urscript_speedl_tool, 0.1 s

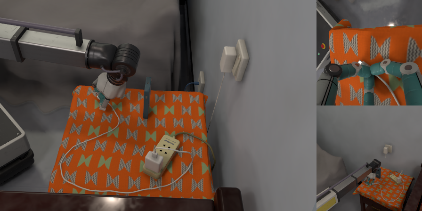R -137 814 759, -35 91 23, 76 42 -50, 0, tips 0 -4 132, 9 5 133, -9 5 133. Camera 1382, 5 74 67, 100 -6 0

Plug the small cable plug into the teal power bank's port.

speedl(in_tool([0.000, -0.017, -0.037, 0.00, 0.00, 0.00]), a=5)
rq_move(254)
set_thumb([0.000, 0.000, 0.000])
set_index([0.000, 0.000, 0.000])
set_middle([0.000, 0.000, 0.000])
